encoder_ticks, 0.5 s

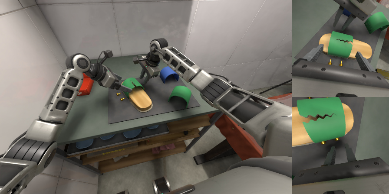R joints 58 22 -43 71 -123 87 -79, 592 -142 50, 22 28 -93, 91 28 30, 30. L joints 46 7 -31 84 56 -84 148, 535 -27 90, 20 -65 -73, -95 -30 0, 103. Torso joints 417. Camera 117 -22 429, 65 -19 -73, -27 -96 0
2707,2304,1560,2851,651,3043,1150,30,2570,2129,1692,3003,2680,1096,3731,103,417

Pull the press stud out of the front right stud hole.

2696,2280,1510,2877,578,3033,1221,23,2571,2098,1675,2945,2663,1133,3705,90,417
